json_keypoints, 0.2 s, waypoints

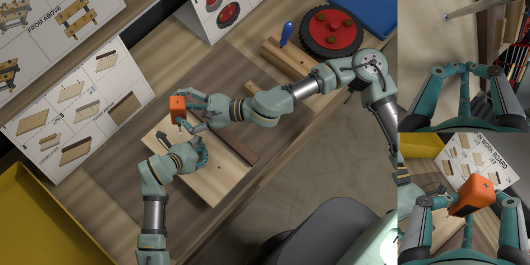R 657 21 230, 74 55 -38, 60 -80 2, 58, tips 0 -19 142, 35 31 148, -30 34 148. L 582 19 77, 1 -71 -71, 35 -66 66, 0, tips 0 11 145, 4 -1 143, -9 -2 146. Base. Camera 270 342 1345, 26 -26 -93, -71 -70 0
{"right": {"points": [568.2, -44.7, 275.9, 634.2, 52.0, 229.1, 680.8, -10.2, 230.7], "thumb": [0.0, -19.0, 142.5], "index": [34.5, 30.9, 147.7], "middle": [-30.3, 33.7, 147.6]}, "left": {"points": [581.1, 103.9, 162.1, 585.7, 12.6, 83.6, 578.7, 25.9, 70.4], "thumb": [0.0, 11.3, 145.1], "index": [3.8, -0.8, 143.0], "middle": [-8.5, -1.9, 145.6]}, "base": [0.0, 0.0, 0.000]}

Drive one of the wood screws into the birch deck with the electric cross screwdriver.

{"right": {"points": [568.3, -43.8, 284.9, 640.6, 45.5, 238.0, 677.6, -5.4, 240.3], "thumb": [0.0, 9.4, 124.4], "index": [23.5, 9.1, 144.9], "middle": [-22.6, 10.8, 144.7]}, "left": {"points": [581.9, 103.8, 156.4, 586.0, 12.4, 78.0, 578.9, 25.7, 64.7], "thumb": [0.0, 9.6, 144.4], "index": [4.5, -5.8, 144.1], "middle": [-4.0, -1.0, 143.7]}, "base": [0.1, 0.0, 0.000]}
